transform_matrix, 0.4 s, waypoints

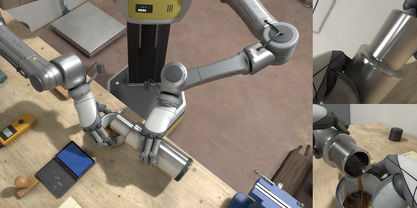R 624 -179 54, 1 50 -87, 100 -2 -1, 75, tips 11 5 134, 25 97 135, 7 96 135, -11 92 131. L 726 -60 84, 49 -2 -87, -74 51 -43, 52, tips 13 -16 133, 26 -81 135, 7 -86 135, -11 -91 131. Camera 1010 -123 806, -53 11 -84, 9 99 7
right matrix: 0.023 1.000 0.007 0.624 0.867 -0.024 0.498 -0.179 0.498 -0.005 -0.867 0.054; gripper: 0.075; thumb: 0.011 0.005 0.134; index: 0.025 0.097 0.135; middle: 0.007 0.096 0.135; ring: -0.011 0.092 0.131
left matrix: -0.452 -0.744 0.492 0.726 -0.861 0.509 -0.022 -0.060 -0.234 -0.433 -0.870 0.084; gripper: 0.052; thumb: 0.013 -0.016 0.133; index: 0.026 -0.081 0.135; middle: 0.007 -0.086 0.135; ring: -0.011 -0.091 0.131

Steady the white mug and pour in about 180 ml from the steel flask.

right matrix: 0.022 1.000 0.009 0.623 0.866 -0.024 0.499 -0.179 0.499 -0.003 -0.867 0.054; gripper: 0.060; thumb: 0.010 0.017 0.134; index: 0.024 0.089 0.135; middle: 0.007 0.092 0.135
left matrix: -0.445 -0.733 0.515 0.725 -0.853 0.523 0.006 -0.060 -0.273 -0.436 -0.857 0.090; gripper: 0.036; thumb: 0.013 -0.062 0.118; index: 0.023 -0.058 0.130; middle: 0.007 -0.073 0.132; ring: -0.011 -0.084 0.131
